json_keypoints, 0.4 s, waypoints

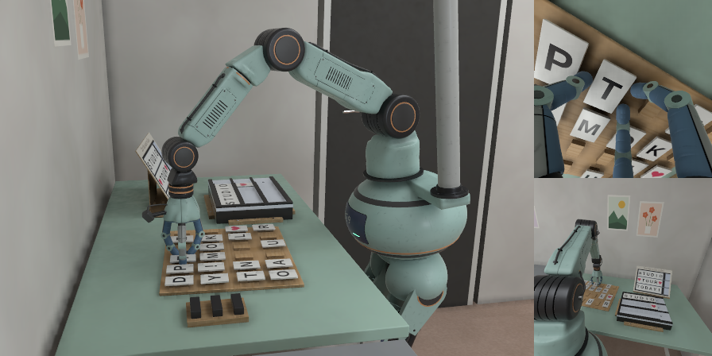R 559 105 25, 1 -1 -100, -8 -100 0, 42, tips 0 -48 147, 17 10 147, -17 10 146. Base. Camera 612 1329 541, -20 -94 -26, -98 21 0
{"arm": {"points": [558.3, 105.2, 144.9, 561.5, 135.5, 24.7, 556.7, 73.7, 25.0], "thumb": [0.0, -48.3, 146.5], "index": [16.6, 9.8, 146.6], "middle": [-16.8, 10.0, 146.4]}, "base": [0.0, 0.0, 0.000]}

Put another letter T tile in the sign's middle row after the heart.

{"arm": {"points": [558.2, 105.2, 145.0, 561.3, 133.0, 24.9, 556.9, 76.2, 25.1], "thumb": [0.0, -39.7, 146.6], "index": [16.6, 9.6, 146.6], "middle": [-16.9, 9.2, 146.4]}, "base": [-0.1, 0.1, 0.000]}
